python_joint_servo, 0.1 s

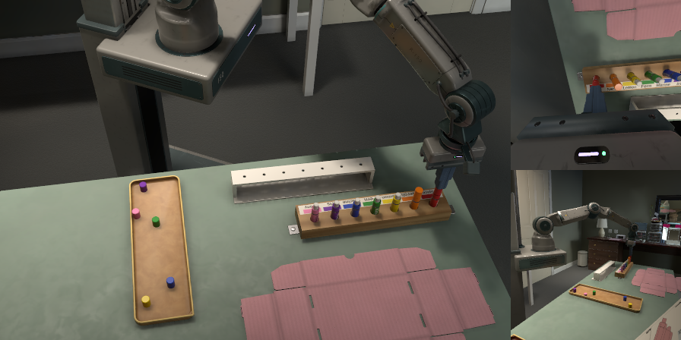R joints 4 67 -30 53 30 66 31, 723 -184 107, 1 1 -100, -86 -50 -1, 0. Torso joints 557. Base. Camera 659 -1085 1091, -24 61 -76, 93 37 0
arm.servo_j([0.061, 1.177, -0.515, 0.921, 0.530, 1.148, 0.535])
arm.gripper.move(0.000)
torso.move(0.557)
base.move(0.000, 0.000, 0.000)

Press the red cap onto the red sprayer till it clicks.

arm.servo_j([0.063, 1.195, -0.508, 0.930, 0.534, 1.123, 0.530])
